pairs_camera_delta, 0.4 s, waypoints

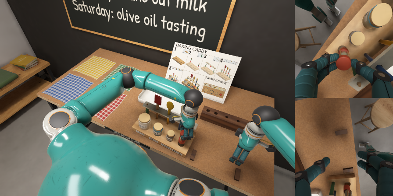R 367 224 705, 0 70 71, -56 59 -58, 60, tips 0 -39 145, 12 38 146, -12 38 146. L 173 166 824, 0 70 71, -14 -71 69, 25, tips 0 23 145, 12 -18 146, -12 -20 146. Base. Camera 828, 0 -70 -71

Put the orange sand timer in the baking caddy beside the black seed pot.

R: position x=+0 y=+0 z=+0 grip=+1 thumb thumb_x=+0 thumb_y=+0 thumb_z=+0 index index_x=+0 index_y=+0 index_z=+0 middle middle_x=+0 middle_y=+0 middle_z=+0 | L: position x=-1 y=+7 z=+1 grip=-15 thumb thumb_x=+0 thumb_y=-12 thumb_z=-4 index index_x=+0 index_y=+9 index_z=-3 middle middle_x=+0 middle_y=+11 middle_z=-4 | base forward=+0 left=+0 turn_left=+0.0
